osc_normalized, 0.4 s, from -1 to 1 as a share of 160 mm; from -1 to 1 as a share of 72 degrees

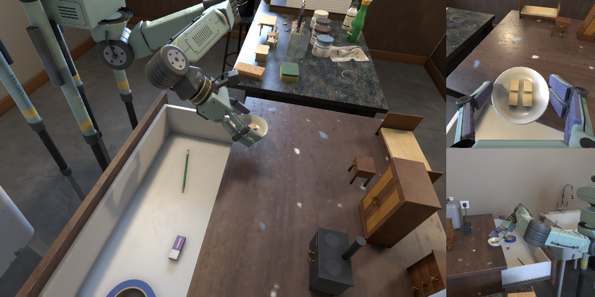R 706 -232 226, 72 24 -65, 32 -95 0, 98. Camera 738 -736 658, -13 68 -72, 97 23 4

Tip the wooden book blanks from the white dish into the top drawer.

[-0.486, -0.326, -0.059, -0.038, -0.038, 0.142, -0.43]
